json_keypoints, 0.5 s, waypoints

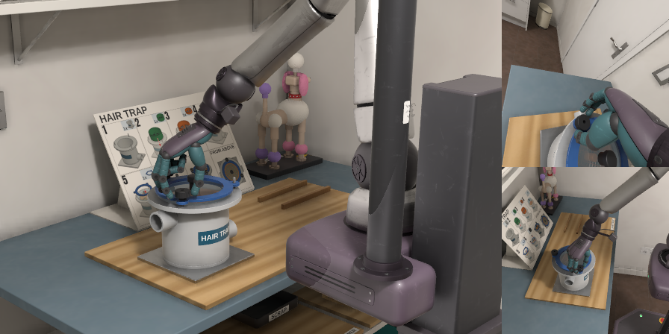R 440 158 197, 0 -1 -100, 51 86 -1, 35, tips 15 22 124, 23 71 126, 6 72 125, -10 41 66, -21 39 59. Base. Camera -712 1014 685, 71 -64 -29, -67 -74 0
{"arm": {"points": [439.8, 158.6, 317.1, 426.1, 134.1, 197.2, 454.0, 181.4, 196.9], "thumb": [14.8, 21.8, 124.3], "index": [23.4, 71.2, 125.6], "middle": [6.1, 72.2, 125.4], "ring": [-9.6, 40.7, 65.5], "little": [-21.2, 38.7, 59.3]}, "base": [0.0, 0.0, 0.000]}

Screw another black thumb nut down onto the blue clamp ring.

{"arm": {"points": [439.3, 157.8, 316.9, 457.5, 136.3, 197.1, 422.1, 178.4, 196.8], "thumb": [15.3, 22.3, 124.3], "index": [23.4, 71.4, 125.6], "middle": [6.0, 72.3, 125.4], "ring": [-9.6, 40.7, 65.7], "little": [-20.9, 38.6, 59.1]}}
